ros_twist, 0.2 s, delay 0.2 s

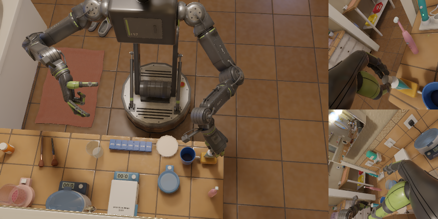R 489 -152 444, 21 97 -13, 91 -24 -35, 96, tips 15 -12 123, 23 106 124, 6 106 125, -10 40 66, -21 39 60. L 583 333 183, 0 1 -100, -68 -74 -1, 14, tips 15 -31 124, 24 -61 125, 7 -61 125, -10 -43 56, -22 -42 51. Camera 905 181 1474, -36 -5 -93, -8 100 -3

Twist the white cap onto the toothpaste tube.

right_twist: {linear: {x: 0.000, y: 0.000, z: 0.000}, angular: {x: 0.00, y: 0.00, z: 0.00}}
right_gripper: {position: 0.096}
right_thumb: {thumb_x: 0.000, thumb_y: 0.000, thumb_z: 0.000}
right_index: {index_x: 0.000, index_y: 0.000, index_z: 0.000}
right_middle: {middle_x: 0.000, middle_y: 0.000, middle_z: 0.000}
right_ring: {ring_x: 0.000, ring_y: 0.000, ring_z: 0.000}
right_little: {little_x: 0.000, little_y: 0.000, little_z: 0.000}
left_twist: {linear: {x: -0.001, y: 0.000, z: -0.020}, angular: {x: 0.00, y: 0.00, z: 0.00}}
left_gripper: {position: 0.000}
left_thumb: {thumb_x: 0.000, thumb_y: 0.000, thumb_z: 0.000}
left_index: {index_x: 0.000, index_y: 0.000, index_z: 0.000}
left_middle: {middle_x: 0.000, middle_y: 0.000, middle_z: 0.000}
left_ring: {ring_x: 0.000, ring_y: 0.000, ring_z: 0.000}
left_little: {little_x: 0.000, little_y: 0.000, little_z: 0.000}
